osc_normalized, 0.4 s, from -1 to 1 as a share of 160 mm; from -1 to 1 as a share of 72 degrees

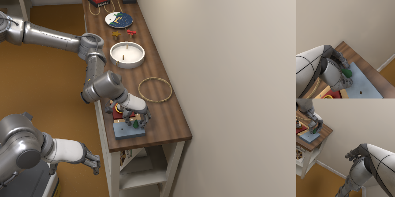R 571 -255 204, 0 0 -100, 94 34 0, 104, tips 9 -10 133, 25 112 135, 7 113 135, -11 113 131. L 703 64 46, 0 0 -100, -98 -22 0, 32, tips 15 -27 134, 25 -75 135, 6 -75 135, -11 -44 71. Camera 793 -674 995, -5 68 -73, 98 16 8

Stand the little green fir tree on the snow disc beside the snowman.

[0.000, 0.000, 0.000, 0.000, 0.000, 0.000, -1.00, 0.000, 0.000, 0.000, 0.000, 0.000, 0.000, 0.000, 0.000, 0.000, 0.000, 0.000, 0.000, 0.003, 0.000, -0.002, 0.000, 0.000, 0.000, 0.50, 0.000, -0.023, 0.000, -0.001, 0.029, 0.002, 0.000, 0.025, 0.000, 0.000, 0.000, 0.000]
